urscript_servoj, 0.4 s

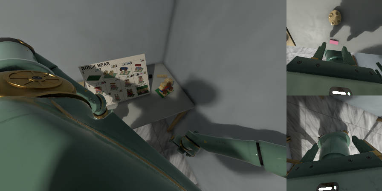R joints 78 8 -136 94 -133 53 -90, 322 -70 709, 0 0 -100, 0 -100 0, 110. L joints 58 90 -121 138 53 -54 132, 123 329 809, -11 -14 -98, 79 -61 0, 51. Torso joints 362. Base. Head 40 54. Camera 113 47 1388, 44 37 -81, 64 -77 0
servoj([1.3645, 0.1479, -2.3723, 1.6358, -2.3152, 0.9335, -1.5652]) # right
rq_move(0) # right
servoj([1.0042, 1.5646, -2.1057, 2.4088, 0.9253, -0.9455, 2.3001]) # left
rq_move(136) # left
set_torso([0.362])
set_base([0.000, 0.000, 0.0000])
set_head([0.6993, 0.9510])

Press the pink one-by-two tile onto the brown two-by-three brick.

servoj([1.0009, 1.5646, -2.1074, 2.4054, 0.9262, -0.9421, 2.2997]) # left
set_head([0.6981, 0.9513])
